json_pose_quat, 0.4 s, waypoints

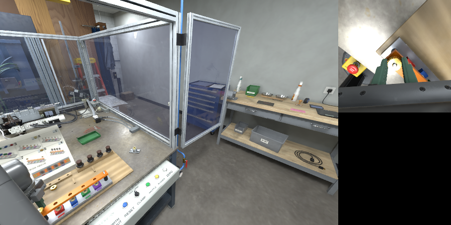R 514 71 103, 0 0 -100, 78 -63 0, 27. Base. Camera -107 -68 707, 61 -67 -42, -74 -67 0
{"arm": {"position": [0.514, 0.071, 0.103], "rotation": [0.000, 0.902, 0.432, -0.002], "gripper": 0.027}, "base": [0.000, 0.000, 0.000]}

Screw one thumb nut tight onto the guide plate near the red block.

{"arm": {"position": [0.514, 0.070, 0.103], "rotation": [0.001, 0.970, 0.244, -0.002], "gripper": 0.042}}
